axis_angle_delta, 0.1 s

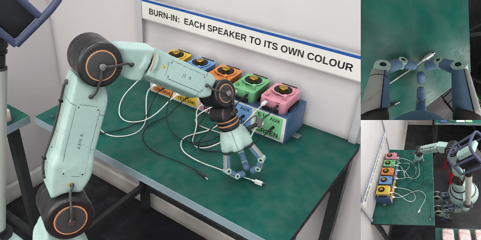R 406 -276 26, 7 -43 -90, -79 -58 22, 18, tips 0 -18 132, 15 8 133, -15 8 132. Base. Camera -481 -704 828, 67 50 -54, 60 -80 1

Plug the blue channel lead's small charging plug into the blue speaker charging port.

position: 0.0 -0.3 -0.2; rotation: 0.45 0.23 -0.86 1.2; gripper: 1.8; thumb: 0.0 0.1 0.0; index: 0.0 0.0 0.0; middle: 0.0 0.0 0.0
